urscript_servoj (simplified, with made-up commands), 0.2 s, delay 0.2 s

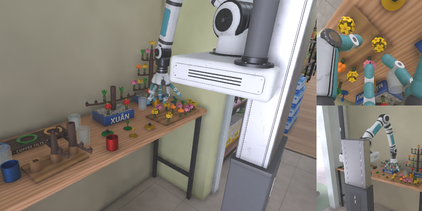R joints 21 43 121 0 16 -8, 455 -149 138, 0 0 -100, 98 -22 0, 44, tips 0 -30 147, 113 -36 129, 18 24 146, -18 25 146, -112 -37 129. Torso joints 848. Base. Camera -183 727 500, 56 -75 -34, -79 -61 5
servoj([0.3619, 0.7500, 2.1055, -0.0047, 0.2809, -0.1370])
rq_move(184)
set_thumb([0.000, -0.030, 0.147])
set_index([0.113, -0.036, 0.129])
set_middle([0.018, 0.024, 0.146])
set_ring([-0.018, 0.025, 0.146])
set_little([-0.112, -0.037, 0.129])
set_torso([0.848])
set_base([0.000, 0.000, 0.0000])

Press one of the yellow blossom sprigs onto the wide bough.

servoj([0.4535, 0.8312, 2.1666, 0.0022, 0.1397, -0.2201])
set_thumb([0.000, -0.030, 0.146])
set_middle([0.018, 0.024, 0.147])
set_little([-0.112, -0.036, 0.130])
